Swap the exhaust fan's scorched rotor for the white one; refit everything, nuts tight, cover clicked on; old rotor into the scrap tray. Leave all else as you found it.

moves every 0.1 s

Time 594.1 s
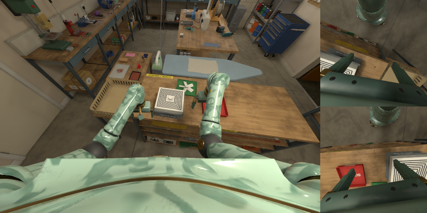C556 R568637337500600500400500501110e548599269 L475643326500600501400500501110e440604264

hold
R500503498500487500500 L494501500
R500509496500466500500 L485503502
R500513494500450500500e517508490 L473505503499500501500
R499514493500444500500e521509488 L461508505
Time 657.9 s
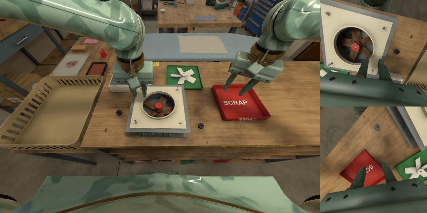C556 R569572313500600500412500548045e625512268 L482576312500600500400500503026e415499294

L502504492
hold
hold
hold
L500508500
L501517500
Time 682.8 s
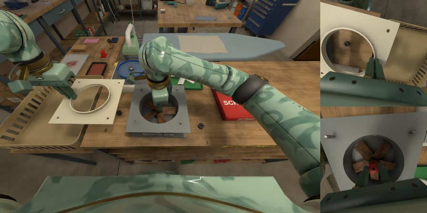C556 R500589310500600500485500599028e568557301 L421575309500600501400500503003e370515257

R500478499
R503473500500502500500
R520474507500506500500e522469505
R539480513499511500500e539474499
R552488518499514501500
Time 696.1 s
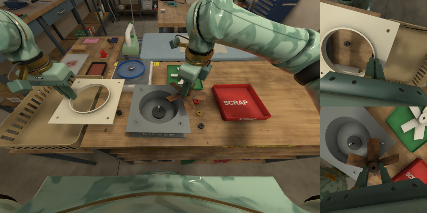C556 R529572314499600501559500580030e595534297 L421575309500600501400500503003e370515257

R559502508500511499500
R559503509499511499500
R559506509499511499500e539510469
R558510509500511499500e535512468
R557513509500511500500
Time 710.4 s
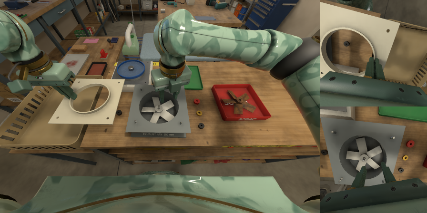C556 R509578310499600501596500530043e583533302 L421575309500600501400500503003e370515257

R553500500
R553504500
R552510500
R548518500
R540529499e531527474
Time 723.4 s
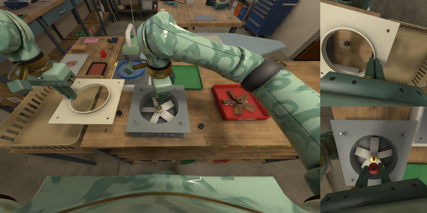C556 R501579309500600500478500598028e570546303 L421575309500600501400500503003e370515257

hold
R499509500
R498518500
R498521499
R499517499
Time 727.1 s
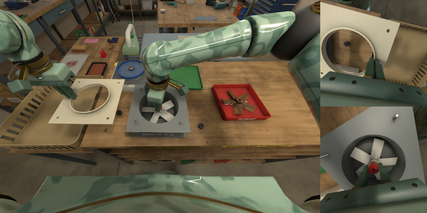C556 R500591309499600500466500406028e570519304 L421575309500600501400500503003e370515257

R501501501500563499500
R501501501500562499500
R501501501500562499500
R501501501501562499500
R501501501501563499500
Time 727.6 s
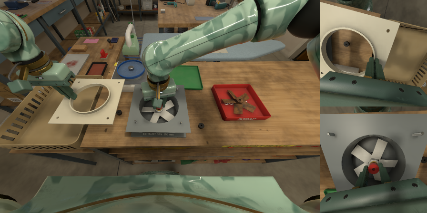C556 R500592309500600500400500490028e565507301 L421575309500600501400500503003e370515257

R501501501500555500513
R501501501500513499500
R501501501500467499500
R500500500500442500500
R500499499500437500500
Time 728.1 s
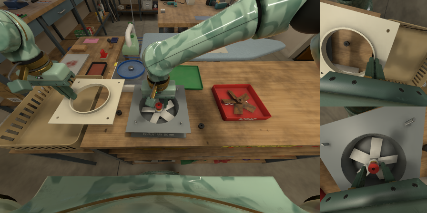C556 R500592310500600500400500490041e565507301 L421575309500600501400500503003e370515257

R500499499500437500500
R500500499500438500500
R500500499500438500500
R500500499500437500500
R500500499500438500500
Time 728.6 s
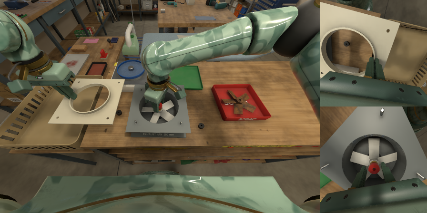C556 R500592310500600500456500410041e570519303 L421575309500600501400500503003e370515257

R500500499500438500500
R500500500500438500500
R500500500500437500500
R500500499500437500500
R500500499500438500500e502525500
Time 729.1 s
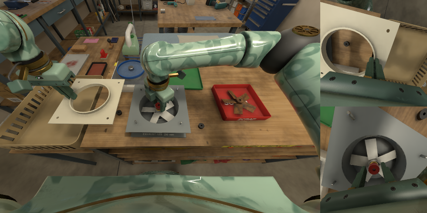C556 R500592310500600500570500429041e572531304 L421575309500600501400500503003e370515257

R500500499500438500500
R500500499500438500500
R500500499500437500500
R500500499500437500500
R500500499499438500500e498523497
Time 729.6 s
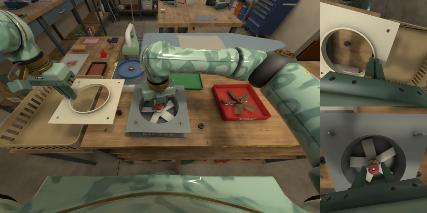C556 R500592309500600500598500522041e572542304 L421575309500600501400500503003e370515257

R500499499499438500500
R500500499500438500500
R500500500500437500500
R500500500500437500500e495523494
R500499499500442501500
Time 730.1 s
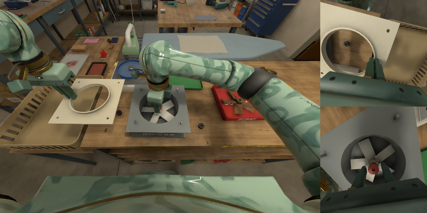C556 R500592310500600500511500599041e570553302 L421575309500600501400500503003e370515257

R500500499500463501500
R500500499500485500500
hold
hold
R500500500500526500460
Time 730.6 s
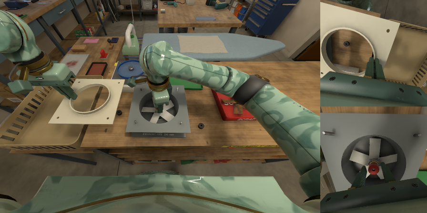C556 R500592310500600500478500598041e569557301 L421575309500600501400500503003e370515257

R501500500500551500460e504484505
R501499500500562500470
R501499500500563499500
R501499499500563499500e503477504
R501499499501563499500
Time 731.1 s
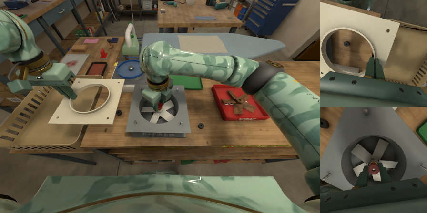C556 R500592310500600500563500578029e571547303 L421575309500600501400500503003e370515257

R501499499501563499500
R501499499501562499500
R501499499500562499500e501479502
R501499499500562499500
R501499499500563499500
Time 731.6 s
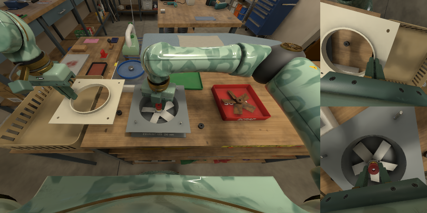C556 R500592310499600500594501466029e572536304 L421575309500600501400500503003e370515257

R500499500500563499500
R500499500500563499500
R500499500500562499500
R500499500500562499500
R500499500500563499500
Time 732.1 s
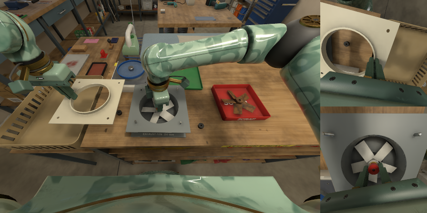C556 R500593310499600500510500401029e571524304 L421575309500600501400500503003e370515258

R500499500500563499500e494480498
R500499501500562499500
R500499501500562500500
R500499501500563500500
R500499501500563500500
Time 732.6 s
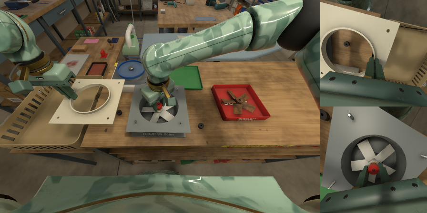C556 R500593309500600500415500448029e568513303 L421575309500600501400500503003e370515258

R500499501501563500500
R501499502501562500500
R501499502501554500512
R501499502501513500500
R500499500500467500500
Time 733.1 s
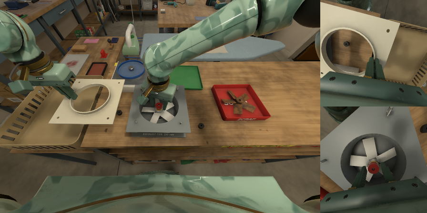C556 R500593310500600500405500530041e564504300 L421575309500600501400500503003e370515257

R500499499500442500500
R500500499500437500500
R500500499500438500500
R500500499500438500500
R500500499500438500500
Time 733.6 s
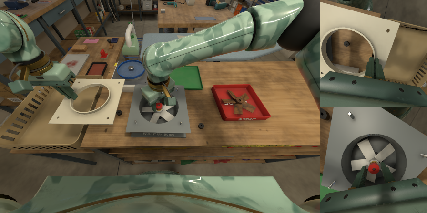C556 R500592310500600500421500439041e569516303 L421575309500600501400500503003e370515257

R500500499500437499500
R500500500500437500500
R500500500500438500500
R501500499500438500500
R500500499500438500500
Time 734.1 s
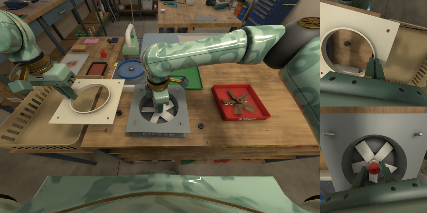C556 R500592310500600500532500405041e571527304 L421575309500600501400500503003e370515257

R500500499500437500500
R500500499500437500500
R500500499500438500500e500523500
R500500499500438500500
R500500499500437500500
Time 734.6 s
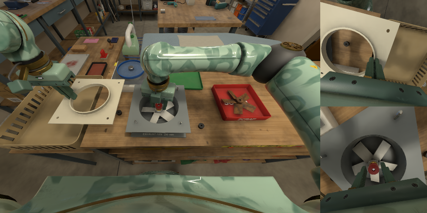C556 R500592309500600500599500488041e572538304 L421575309500600501400500503003e370515257

R500499499500437500500
R500500499500438500500e497523497
R500500499500438500500
R500500499499438500500
R500499499500438500500
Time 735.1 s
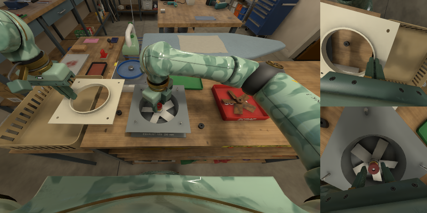C556 R500592309500600500563500578041e571549303 L421575309500600501400500503003e370515257

R500500500500437500500e495523494
R500500499500441500500
R500500499499463500500
R500500499500486500500
R500499500
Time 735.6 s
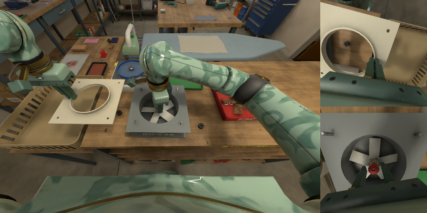C556 R500592310500600500479500598041e569557301 L421575309500600501400500503003e370515257

hold
hold
R500500499500500500500
R500500499500513500460
R500500499500537500500e504490503
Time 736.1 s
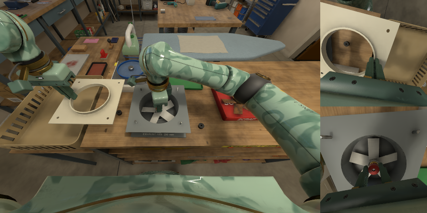C556 R500592309500600500485500599029e569556301 L421575309500600501400500503003e370515257

R501499500500556500500
R501499500500562500500
R501499500501563500500e505479504
R501499500501563499500
R501499499500563499500
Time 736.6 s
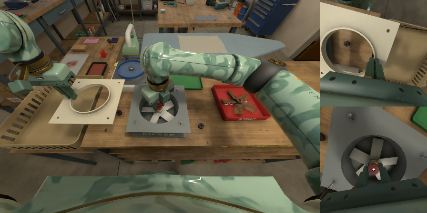C556 R500593310500600500585501552028e571546303 L421575309500600501400500503003e370515257

R501499499501562499500
R501499499501562499500
R501499499500563499500e500480502
R500499499500563499500
R500499500500562499500
